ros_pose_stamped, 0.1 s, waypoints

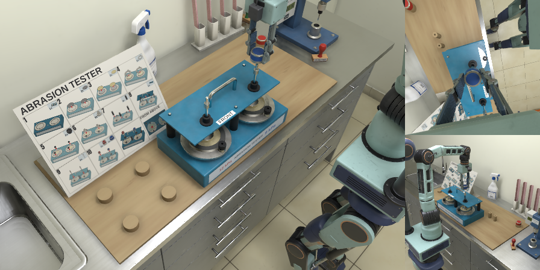R 432 140 317, 0 -1 -100, -100 0 0, 43. Base. Camera -91 887 1002, 46 -46 -76, -70 -72 1
pose: {position: {x: 0.4320, y: 0.1399, z: 0.3172}, orientation: {x: 0.707, y: -0.707, z: 0.002, w: 0.003}}
gripper: {position: 0.0432}
base: {forward: 0.0000, left: 0.0000, turn_left: 0.000}

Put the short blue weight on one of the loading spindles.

pose: {position: {x: 0.4326, y: 0.1397, z: 0.3118}, orientation: {x: 0.704, y: -0.710, z: -0.004, w: 0.003}}
gripper: {position: 0.0336}
base: {forward: 0.0000, left: -0.0007, turn_left: 0.000}
